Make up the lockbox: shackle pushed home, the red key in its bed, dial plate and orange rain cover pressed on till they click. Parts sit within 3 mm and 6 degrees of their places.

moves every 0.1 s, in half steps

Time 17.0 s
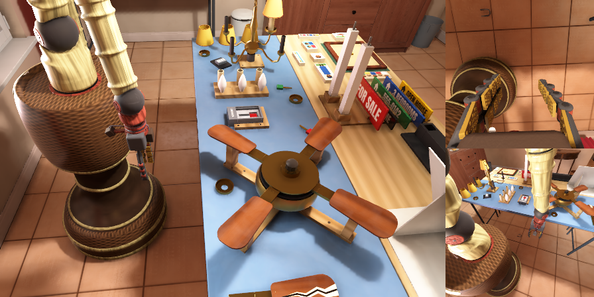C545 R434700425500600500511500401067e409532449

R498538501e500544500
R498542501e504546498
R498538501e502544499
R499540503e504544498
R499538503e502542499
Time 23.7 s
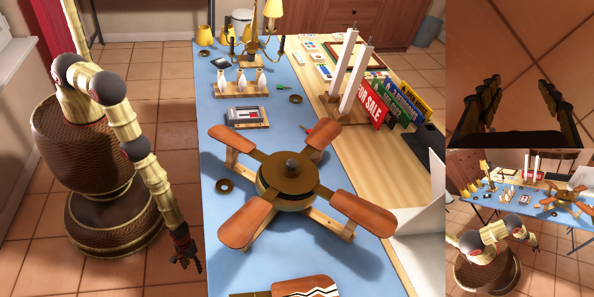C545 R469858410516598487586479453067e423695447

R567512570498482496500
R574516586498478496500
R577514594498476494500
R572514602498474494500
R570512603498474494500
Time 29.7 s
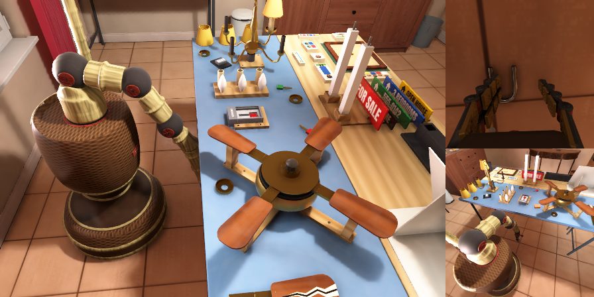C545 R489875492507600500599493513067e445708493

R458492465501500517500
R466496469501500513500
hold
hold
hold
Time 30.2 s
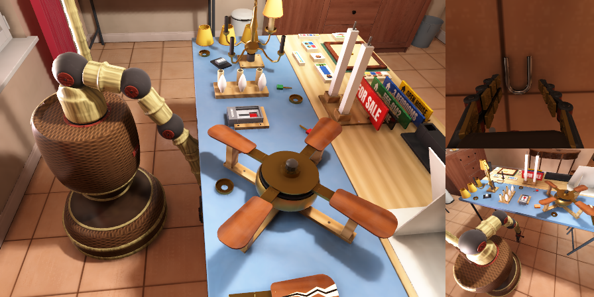C545 R483874488500600501599500513067e446707489

hold
hold
R499504498
R496512495497502499500
R494518496
R495518498
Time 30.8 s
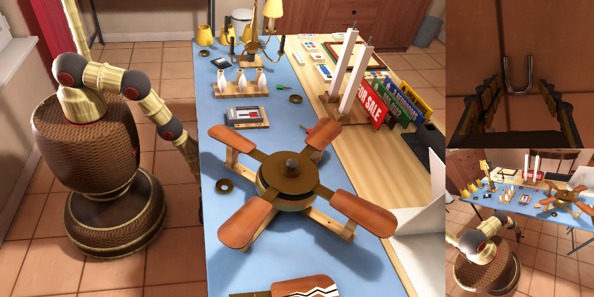C545 R483877487500600500599500512067e445710489

R499516498
R500510500
R498504501
hold
R498502501499500498475
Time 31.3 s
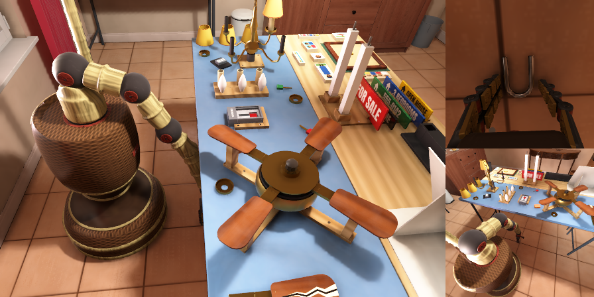C545 R483879487500600499599501512067e444713489

hold
hold
hold
hold
hold
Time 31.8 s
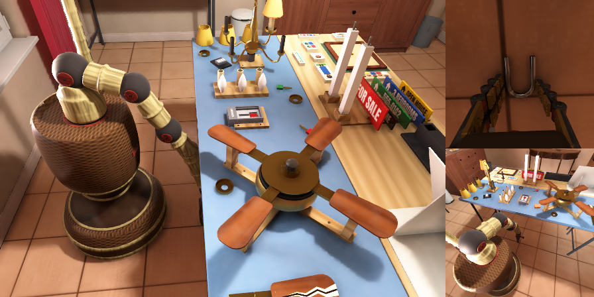C545 R482879487499600499599501512052e444712489

hold
hold
hold
hold
hold
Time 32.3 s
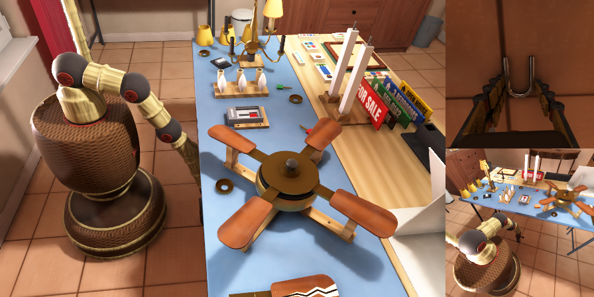C545 R483879487499600499599501512051e444712489

hold
R501492487
R499480470
R493474451502506499500
R489474437500514500500
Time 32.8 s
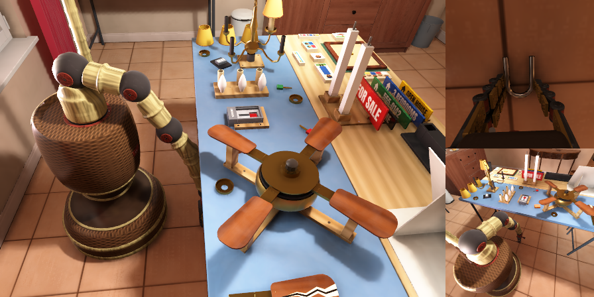C545 R482876480501600500600499509051e445709486

R482480414501526502500
R475486396499534503500
R465488383501542502500
R455486380499546503500
R449480387499546503500
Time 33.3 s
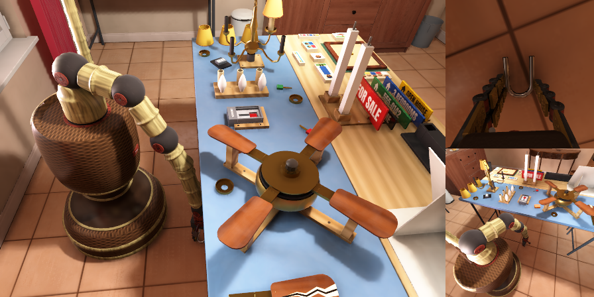C545 R474873454499600501597501476051e443705467

R448468398500544504500
R442448405500544504500
R436428407500546506500
R431410416501546508500
R432398424501544508500
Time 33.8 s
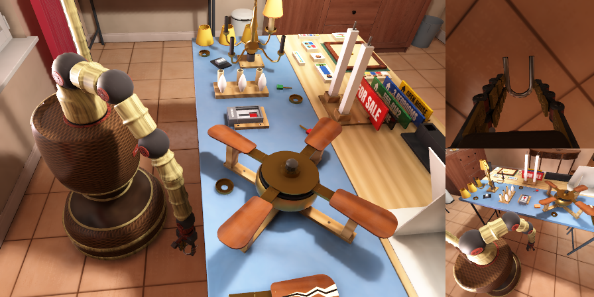C545 R458857431496600503581505441051e439689446

R436388438501542508500
R443382450503540507500
R457382468502534506500
R471384482500528504500
R482384494500524504500
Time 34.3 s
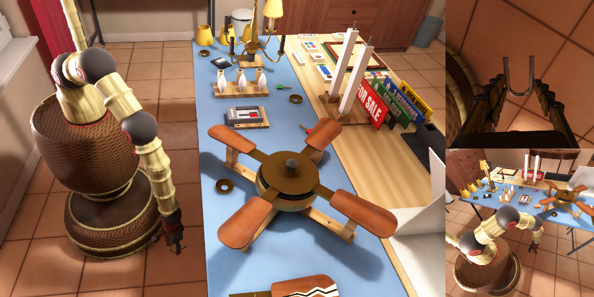C545 R447829421494600505559507420051e434660432

R489382500499520503500
R494378502499518503500
R493376503499518503500
R496370502501518502500e466390529
R495368504500518500500
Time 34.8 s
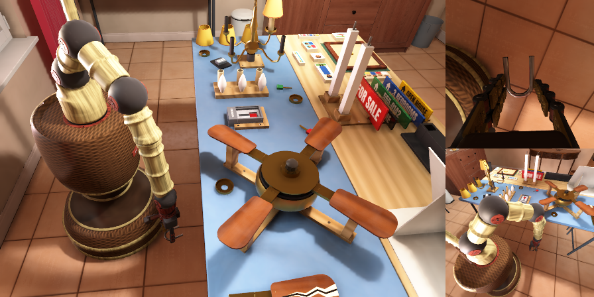C545 R445799421494600505545507411051e430631435

R497364503498518501500
R493366505498518501500
R497366503498518501500
R497364503500518500500
R499366503500518500500
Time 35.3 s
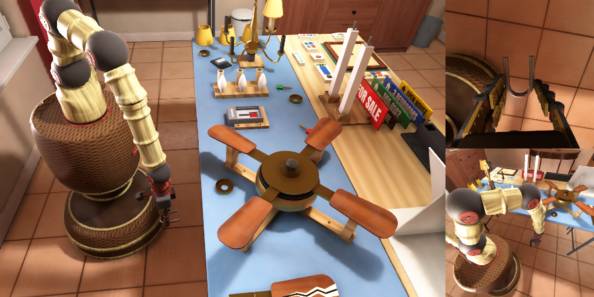C545 R444766421496600503530504405051e420601443

R499366503500520500500
R500366504498520501500
R503362507498518501500
R506356510500516500500
R512350513500516500500
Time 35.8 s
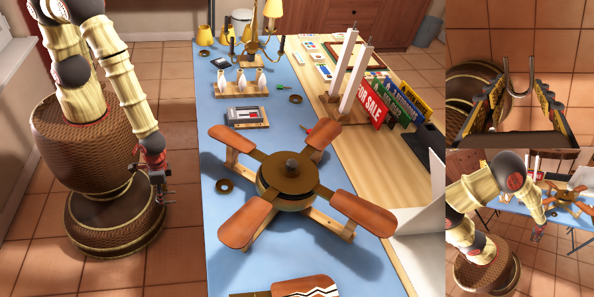C545 R444732422497600502514502401051e407575455

R515348515499514498500e434422570
R517350521497512499500
R519356525499512498500
R522362528499512498500
R526378531500512500500
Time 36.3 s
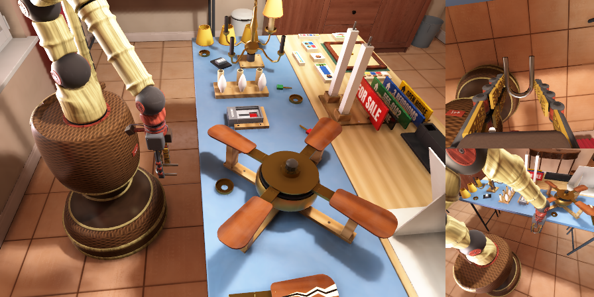C545 R449697427499600500503500400051e390557472

R527392534500510500500
R527414539500510500500
R532432545502508499500
R545448563
R563456580502498499500
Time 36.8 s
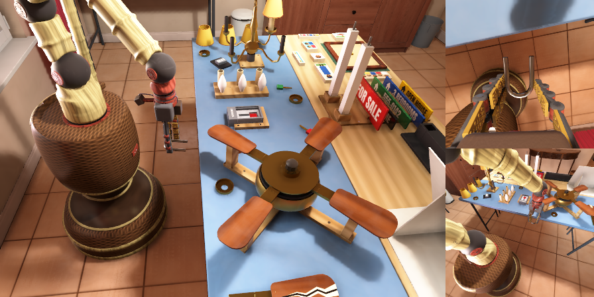C545 R458679439499600499496499400051e383551481

R576464601500492500500
R581470614502490499500
R581482618502488499500
R575492614503488497500
R567510606504490498500
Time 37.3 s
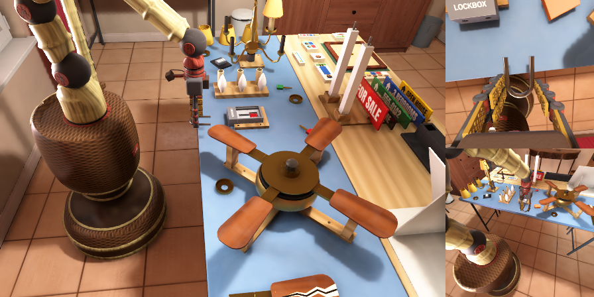C545 R478675466499600499505499400051e390551486

R562520593504492498500
R544528571504492498500
R526530548504494498500
R509530527504496498500
R501530513
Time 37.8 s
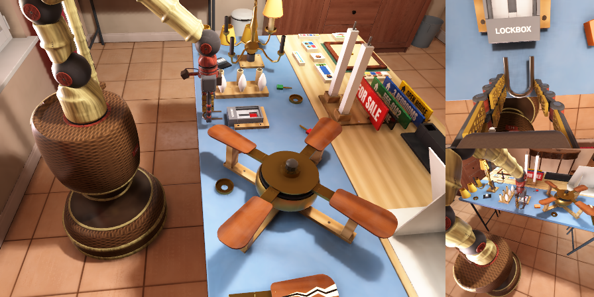C545 R487683480499600500510501400051e400554489

R499520503
R497508499500498500500
hold
hold
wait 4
R512496502501500497500
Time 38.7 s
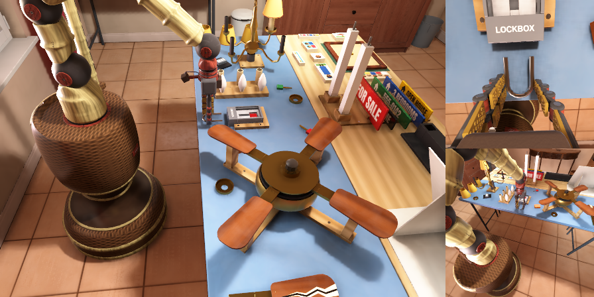C545 R486685480499600501510501401051e402555489

R524496505
R526496505
R516496502
R509496501
R508496499
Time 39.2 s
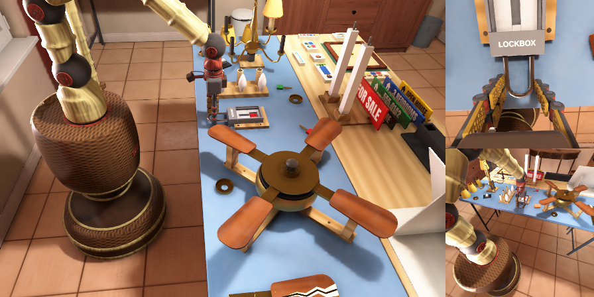C545 R491685481499600501510501401051e405556489

R513496499
R515498500
R520496502
R527496502
R522496502
